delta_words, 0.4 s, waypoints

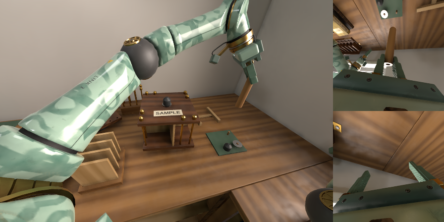R 582 312 172, 20 94 27, -81 1 59, 110. L 302 144 384, 57 81 -13, 22 0 97, 21. Base. Head 36 37. Camera 1214, 0 60 80, 100 0 0

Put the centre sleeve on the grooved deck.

R right 0 L left 58 up 68 away 23 ccw 3 close 21 B500500500
